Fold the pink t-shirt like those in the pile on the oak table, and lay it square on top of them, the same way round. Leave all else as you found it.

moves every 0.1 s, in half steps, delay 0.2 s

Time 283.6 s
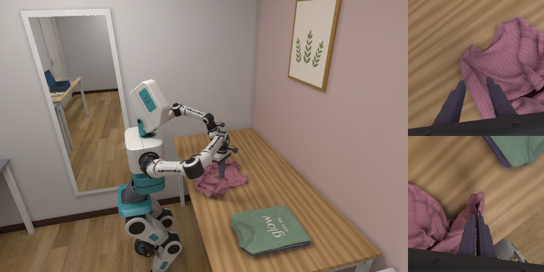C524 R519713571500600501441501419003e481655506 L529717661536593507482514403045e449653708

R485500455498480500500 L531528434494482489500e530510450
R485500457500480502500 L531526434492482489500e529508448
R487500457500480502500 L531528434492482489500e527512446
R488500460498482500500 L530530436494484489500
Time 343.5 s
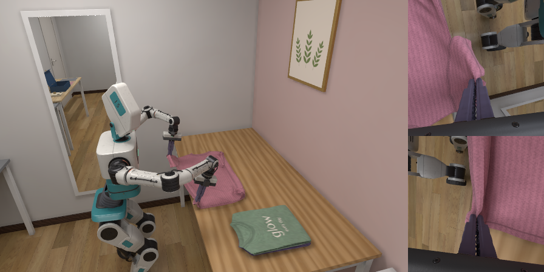C524 R483743559464593492591537520003e455673512 L432725671478598495405478479003e391661724

R510500502499500508500 L517486505499500504500
R506500501e507496517 L510492502
L504498501
R500498500500500500500 L500500500500500500500
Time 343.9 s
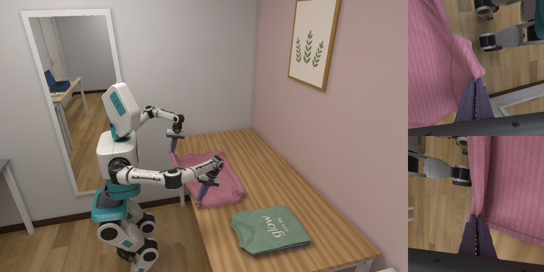C524 R485743560459591491589542520003e457673517 L436722672475597495406474479003e394660722

hold
hold
hold
hold
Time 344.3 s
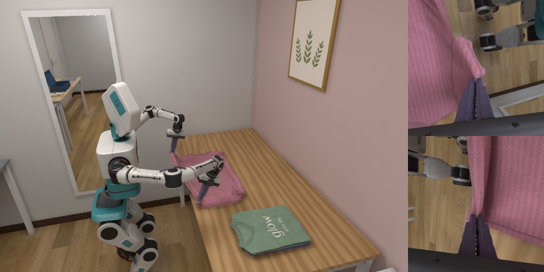C524 R485743560459591491589542520003e457673517 L436722672475597495406475479003e394660722

L500500502
R502500500 L502500502
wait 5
R498500500 B501500500
R496500499 B502500500
R494500497 B503500500
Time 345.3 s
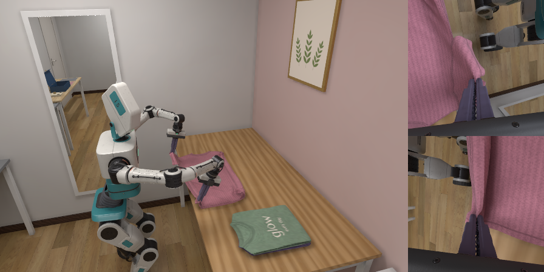C524 R485743560459591491589542520003e457673517 L437722672475597495406475479003e394660722

R492500497 B504500500
R490500498 B506500500
R488500498 B507500500
R484500497 B508500500
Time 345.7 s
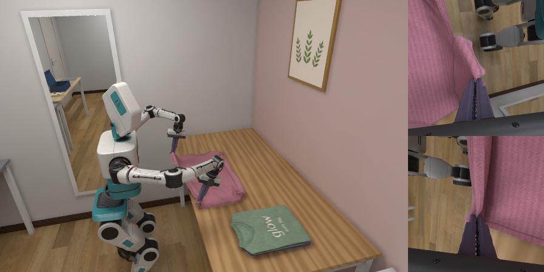C524 R485743560459591491589542520003e458673516 L438722672475597495406475479003e396660723

R483500495 B508500500
R481500495 B509500500
R481500495 B511500500
R478500497500500502500 B512500500
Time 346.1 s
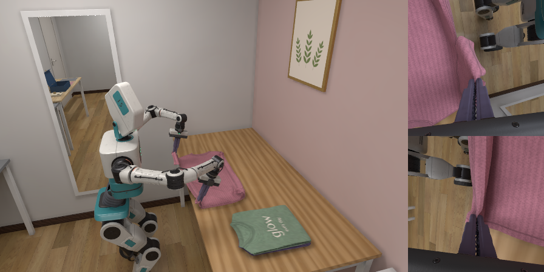C524 R485743560459591491589542520003e460673513 L441722673475597495406475479003e400660723

R476500496 B513500500
R473500494 B513500500
R471500493 B514500500
R471500493e487490478 B515500500
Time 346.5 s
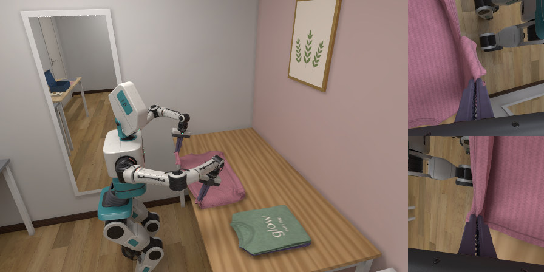C524 R485743560459591491588542520003e464673510 L447722674475597495406475479003e405660725

R471498493e489494480 B516500500
R471498493e487496478 B516500500
R469500491 B516500500
R467500491 B516500500
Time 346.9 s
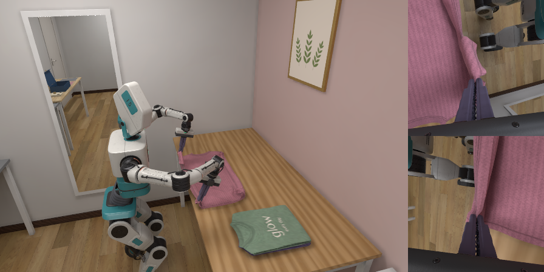C524 R485742560459591491589542520003e468672507 L453722676475597495406474479003e412660726

R467500493 B516500500
R469500493 B517500500
R469500493 B517500500
R469500493 B517500500
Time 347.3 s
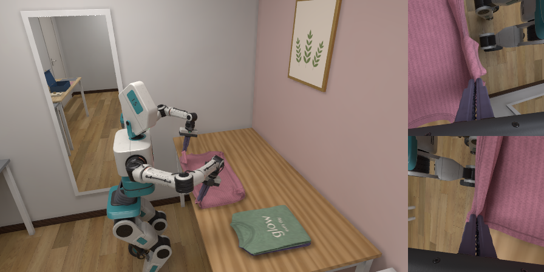C524 R485743560459591491588542520003e472672504 L460722677475597495406475479003e419660728

R467500493 B517500500
R467500493 B517500500
R469500493 B516500499
R471498493 B515500499
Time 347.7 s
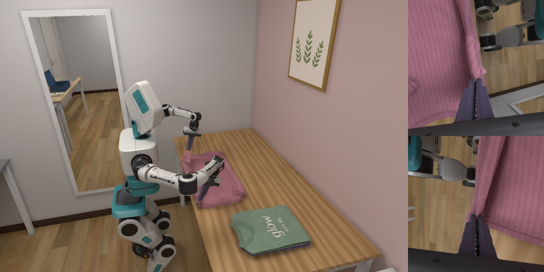C524 R485743560459591491588542520003e477672501 L467722679475597495406474479003e426660729

R471498493 B515500500
R471500493 B515500501
R473502494 B514500500
R475500494 B513500500
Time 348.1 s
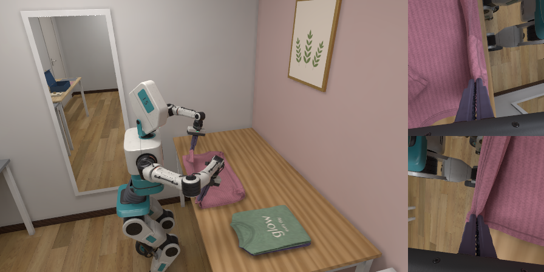C524 R485742560459591491588542520003e481672499 L474722681475597495406475479003e433660731

R477500494 B512500500
R478500497e491494491 B512500500
R480500497 B511500500
R481500495 B510500500
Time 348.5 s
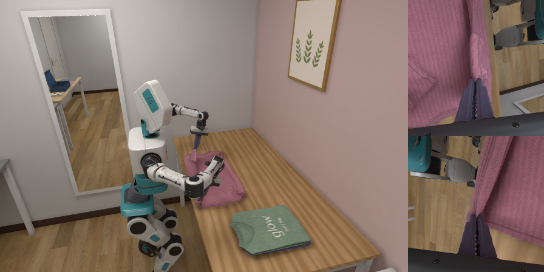C524 R486743560459591491588542520003e484672498 L479722682475597495406474479003e438660732

R483500495 B508500500
R486500496 B507500500
R488498498 B506500500
R490500498 B505500500
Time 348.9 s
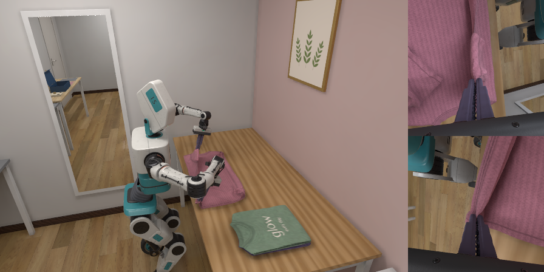C524 R486743560459591491588542520003e486672497 L483722683475597495406474479003e442660733

R492500499 B504500500
R494500499
B501500500
hold
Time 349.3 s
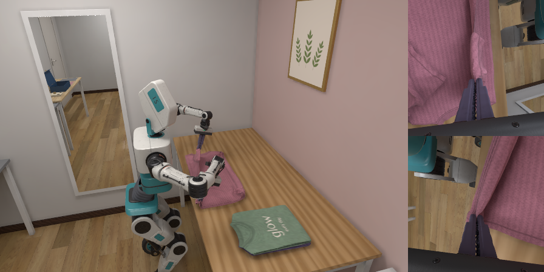C524 R486743560458590491588543520003e487672497 L485722683475597495406474479003e443660733

hold
hold
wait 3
R506500501499500504500 L510510502499500504500
R512500504498500510500 L520520503498500510500
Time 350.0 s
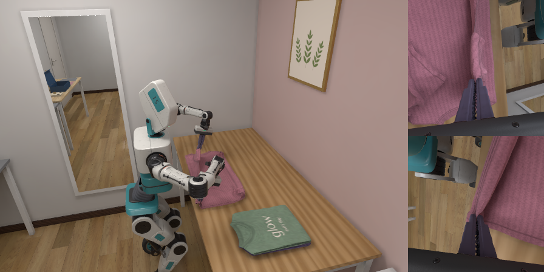C524 R486743560458590491588543520003e487672497 L486722683475597495406475479003e443660733

R515502504498500514500 L525528506498500514500
R518502503496500514500 L527530506496500514500
R520504503496500515500 L528534504496500515500
R520506503496498515500 L528538504497500516500
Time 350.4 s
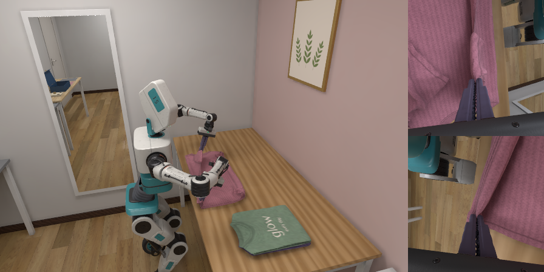C524 R489743561451586489584551519002e491673501 L491727684466594492408465479003e450663730

R519508505495500517500 L528542504497500518500
R519508505495500517500 L525542506495500517500
R518510503497500520500 L521542505495500519500
R516512503497500520500 L519542505497500520500
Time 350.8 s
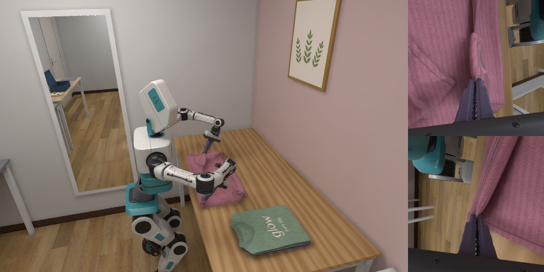C524 R493744562440578486577562517002e496676508 L497736685454588489414452481003e459669723

R514514502495500517500 L516540503497500518500
R514514502496500515500 L514536502497500516500e533526457
R512514504496500514500 L510532504498500514500
R508512501498500512500 L508526501498500510500
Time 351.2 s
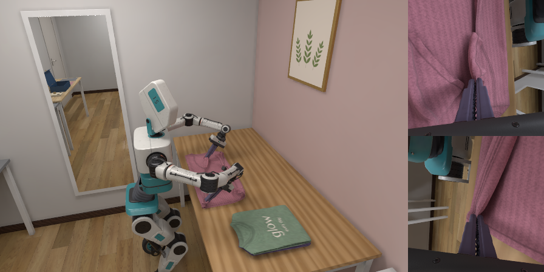C524 R497747562429569484567573515002e501680515 L500745686441580486422440482003e468677713

R504506501 L502516500
R500502500500500502500 L500504500500502502500
hold
L500500500500500500500
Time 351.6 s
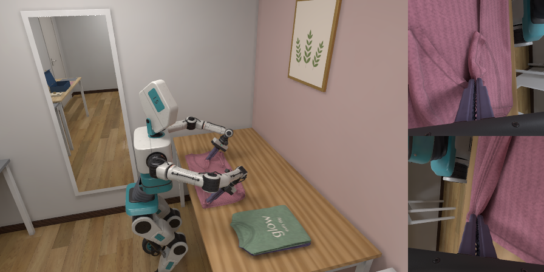C524 R498749563425565484563576514002e502682519 L501748687437577486425436483003e471680709

hold
hold
hold
hold
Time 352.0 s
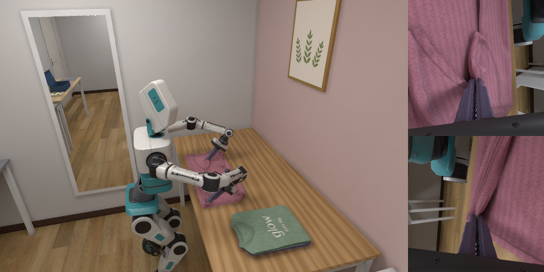C524 R498749563425564483563576514002e502682519 L501748687438577486425436483003e471680709

hold
R498496500500500500511e502486502 L496496499500500500511
R494492499500500500522e502480500 L492494499500500500521
R492490499 L490492498
R492490497500500502532 L490492498500500502531
R492488499 L490490496
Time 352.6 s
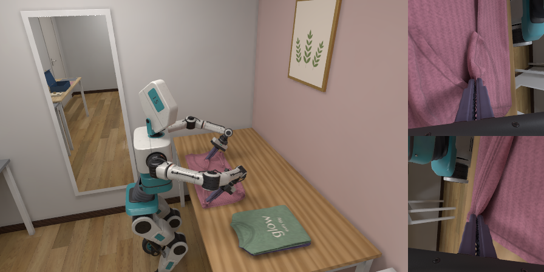C524 R496748562425565483563576514017e502680518 L499747686438577486425436483012e470680711

R490490498500500500510 L490492496500500500512
R492490499 L490492498
R492492497 L490492498
hold
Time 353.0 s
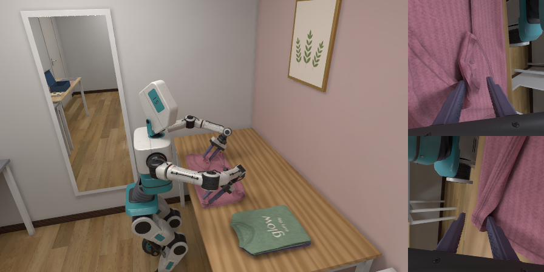C524 R495745562425564484563576514045e501678517 L497745686438577486425436483045e468678713

R498498500
L500500500
hold
hold
hold
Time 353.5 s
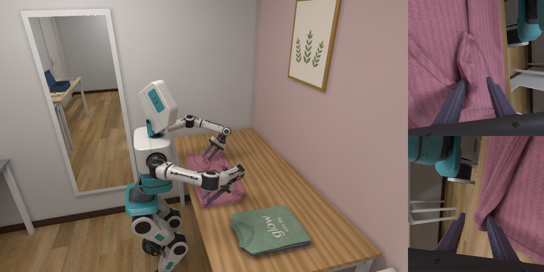C524 R494744562425564484563577514045e501678516 L497745686437577486425436483045e468678714

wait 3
R510498502500500498500 L504498501500500498500
R517496505501500496500 L510496502501500496500
R521496505501498494500 L514496502501500494500
R523496506501498492500 L516496503501500492500
R523494506501500492500 L515494504501500492500
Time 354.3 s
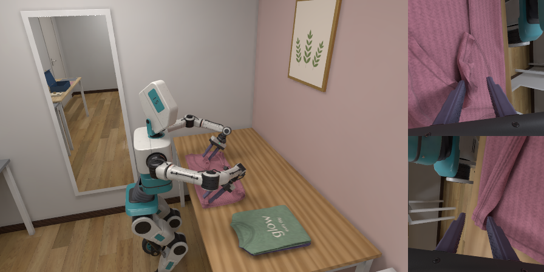C524 R497744563427566483565575515045e502678517 L498744686439578486424438483045e468678714

R523494506501500492500 L517492505501500492500
R524494504501500492500 L518492503503500492500
R522494503502500490500 L518490503504500490500e500484500
R515492504502500490500 L515490504502500490500e497482504
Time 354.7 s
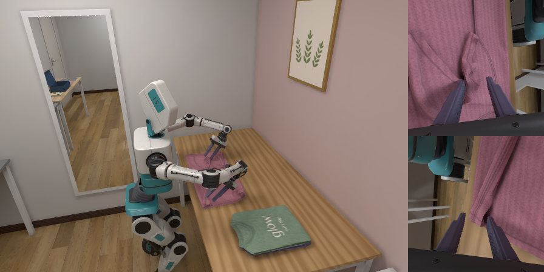C524 R502743564431571484569571515045e502676519 L502743687444582487420443482045e468676713

R514492504504500488500 L515490504502498490500
R512492502504500485500 L514490504502498486500
R508492501505500481500 L514488502505500483500
R504492503506500475500 L514488502505500481500
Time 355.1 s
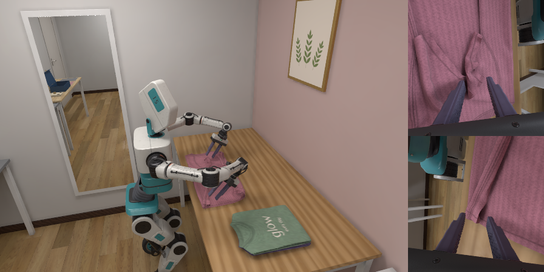C524 R506741565438577486575564517045e501673517 L506741688452587489415450480045e466672715

R504492503507500469500 L516488503504500476500
R502492500507500467500 L514488502504500474500
R500492500507500467500e468480456 L512488504506500475500
R498490500507500469500e468478460 L512488502506500477500
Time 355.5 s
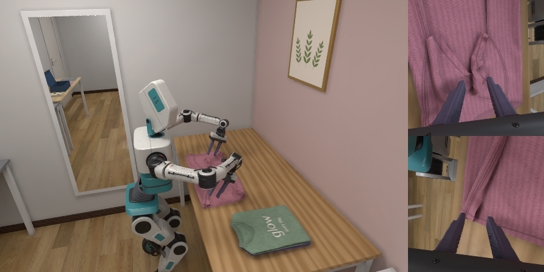C524 R506739565457590490587544520045e496670508 L509738688467594492408466479045e461668721

R494490499507500471500 L512488502503500478500
R492490497506500473500 L512488502503500480500
R490490496506500475500 L510486504505500481500e477482517
R488490498506500477500 L508488503505500481500
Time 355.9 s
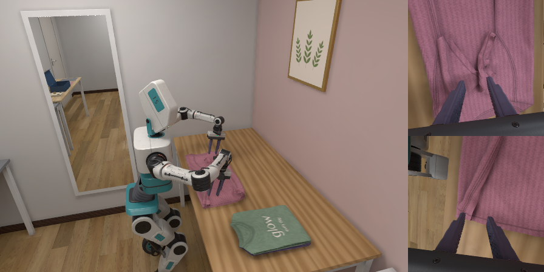C524 R505737565479598495595522522045e489667500 L511735689484599496404483478045e456665726

R488490498505500479500 L506490503503500482500
R488490496503500480500 L506490501502500486500
R488492498503500484500 L504490499502500488500
R494496499504500490500 L504494501501500492500
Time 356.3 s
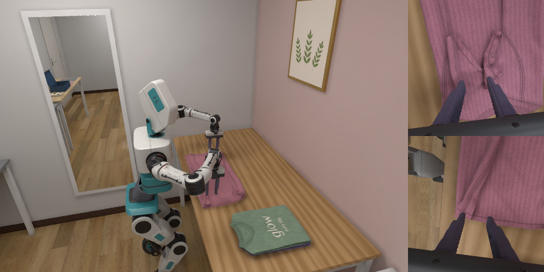C524 R503735564496600498597504522045e483666493 L513733689497600499403496478045e451663729

L502498500
L500500500
hold
R498502500
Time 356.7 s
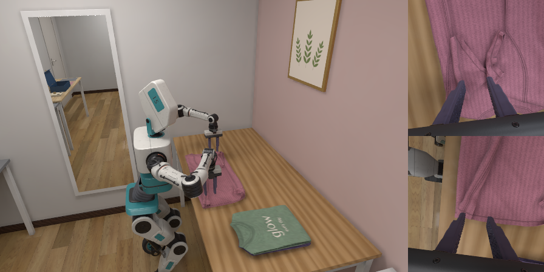C524 R502734564501600500597500522045e481667492 L513732689500600499403500478045e450662730

R490512498 L500504500
R483524495 L500506500
R479530495 L500508502
R480532497 L502508502
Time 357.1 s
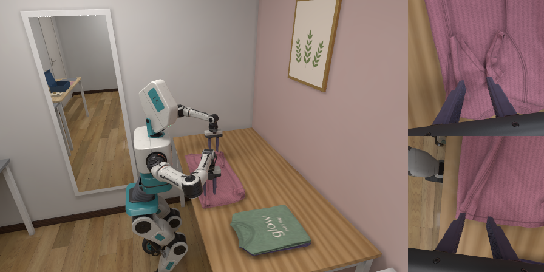C524 R500737563500600500597500522045e480668491 L513733689500600499403500478045e450663730

R482532497 L502508502
R486532498500500502500 L502508500502500500497
R490532498 L500508500502500500497
R498530500 L502510500500500500500
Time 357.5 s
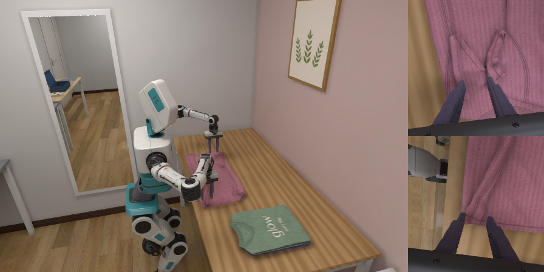C524 R496744563500600500597500522045e479671490 L513734690500600500403500478045e450663730

R506528503 L502510502
R514526504 L502510502
R518518503 L502512502
R522508503 L502512502
